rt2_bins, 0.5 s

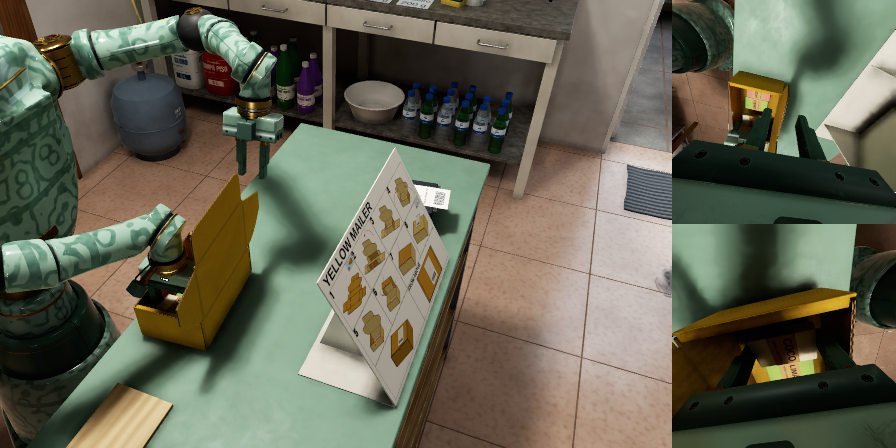R 502 -25 41, 0 0 -100, -99 -13 0, 79. L 553 212 240, 4 -24 -97, 99 13 1, 34. Base. Camera 1102 -639 950, -30 70 -65, 92 40 1

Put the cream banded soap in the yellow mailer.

0 128 128 112 128 128 128 101 128 128 128 128 128 128 175 128 128 128
